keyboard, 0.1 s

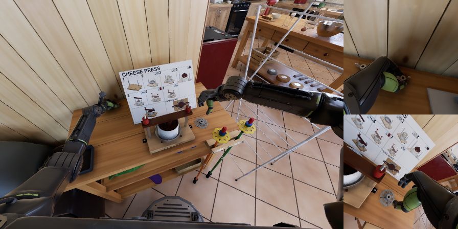R 167 451 435, 2 100 0, -34 0 94, 47, tips 15 16 124, 24 78 125, 7 78 126, -10 40 66, -21 39 60. L -374 591 604, 51 69 51, 70 1 -71, 4, tips 17 -33 125, 16 -60 125, 6 -44 73, -10 -40 65, -21 -39 59. Base. Head 2 49. Camera 603, 0 75 66, 100 0 0

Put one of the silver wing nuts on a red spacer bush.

L> r3 x4 middle 0 0 -1 ring 0 0 -1 little 0 0 -1
